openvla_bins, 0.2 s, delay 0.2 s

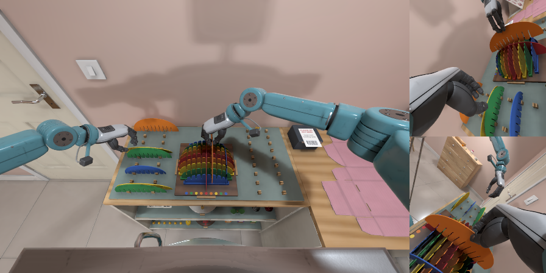R 28 21 616, -5 61 79, -100 -3 -5, 0, tips 14 40 124, 20 52 125, 4 53 125. L -284 35 622, 9 53 85, -65 68 -35, 20, tips 15 -29 124, 22 -65 126, 4 -64 125. Base. Head 0 52. Camera 726, 0 -61 -79

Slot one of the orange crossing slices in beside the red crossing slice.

128 136 138 128 128 128 0 128 128 128 128 128 128 128 128 128 128 128 128 128 128 128 54 128 128 128 128 128 128 128 128 128 128 128 128 128 128
